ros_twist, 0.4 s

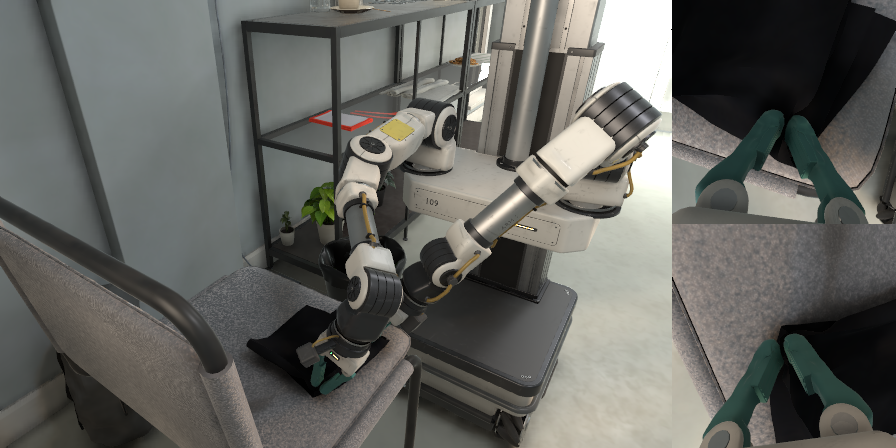R 632 -69 482, 24 -33 -91, 0 -94 34, 2. L 493 -59 487, 27 -50 -82, -95 0 -31, 2. Camera 1052 268 1075, -71 -51 -49, -58 81 -2

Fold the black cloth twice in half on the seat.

right_twist: {linear: {x: -0.001, y: 0.003, z: -0.003}, angular: {x: 0.00, y: 0.00, z: 0.00}}
right_gripper: {position: 0.000}
left_twist: {linear: {x: 0.001, y: 0.003, z: -0.002}, angular: {x: 0.00, y: 0.00, z: 0.00}}
left_gripper: {position: 0.000}
